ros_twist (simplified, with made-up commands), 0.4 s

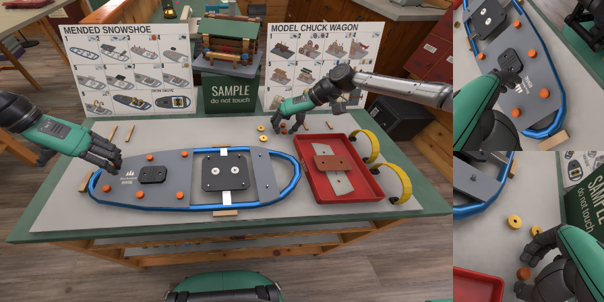R 574 -238 847, 0 -1 -100, 27 96 -1, 27, tips 15 26 124, 24 68 125, 6 68 125, -10 40 66, -22 39 59. L 396 325 920, 0 27 -96, 0 96 27, 96, tips 15 29 114, 21 -122 114, 4 -123 115, -13 -123 111, -29 -119 90. Base. Head -3 43. Camera 141 -5 1279, 63 -4 -78, -6 -100 1

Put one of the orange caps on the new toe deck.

right_twist: {linear: {x: 0.000, y: 0.000, z: 0.000}, angular: {x: 0.00, y: 0.00, z: 0.00}}
right_gripper: {position: 0.013}
right_thumb: {thumb_x: 0.000, thumb_y: 0.014, thumb_z: 0.000}
right_index: {index_x: 0.000, index_y: -0.017, index_z: 0.000}
right_middle: {middle_x: 0.000, middle_y: -0.018, middle_z: 0.000}
right_ring: {ring_x: 0.000, ring_y: 0.000, ring_z: 0.000}
right_little: {little_x: 0.000, little_y: 0.000, little_z: 0.000}
left_twist: {linear: {x: 0.000, y: 0.000, z: 0.000}, angular: {x: 0.00, y: 0.00, z: 0.00}}
left_gripper: {position: 0.096}
left_thumb: {thumb_x: 0.000, thumb_y: 0.000, thumb_z: 0.000}
left_index: {index_x: 0.000, index_y: 0.000, index_z: 0.000}
left_middle: {middle_x: 0.000, middle_y: 0.000, middle_z: 0.000}
left_ring: {ring_x: 0.000, ring_y: 0.000, ring_z: 0.000}
left_little: {little_x: 0.000, little_y: 0.000, little_z: 0.000}
cmd_vel: {linear: {x: 0.000, y: 0.000}, angular: {z: 0.000}}
head: {pan: 0.00, tilt: 0.00}
